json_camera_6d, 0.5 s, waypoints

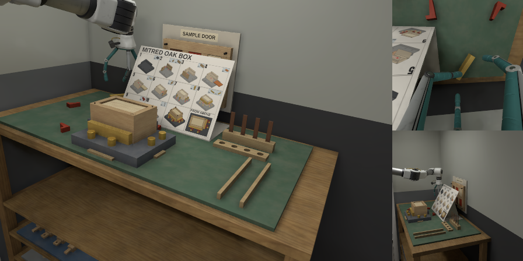R -311 -215 1324, -13 88 46, -50 -46 73, 96, tips 0 8 193, 67 39 199, -67 39 200. Base. Camera 456, 8 -92 -39
{"arm": {"position": [-0.311, -0.215, 1.324], "rotation": [-0.854, 0.137, -0.502, -0.503, -0.462, 0.731], "gripper": 0.096, "thumb": [0.000, 0.008, 0.193], "index": [0.067, 0.039, 0.199], "middle": [-0.067, 0.039, 0.200]}, "base": [0.000, 0.000, 0.000]}

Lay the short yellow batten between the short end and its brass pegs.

{"arm": {"position": [-0.317, -0.143, 1.357], "rotation": [-0.854, 0.138, -0.501, -0.503, -0.466, 0.728], "gripper": 0.097, "thumb": [0.000, 0.008, 0.193], "index": [0.068, 0.039, 0.199], "middle": [-0.068, 0.039, 0.200]}, "base": [0.000, 0.000, 0.000]}
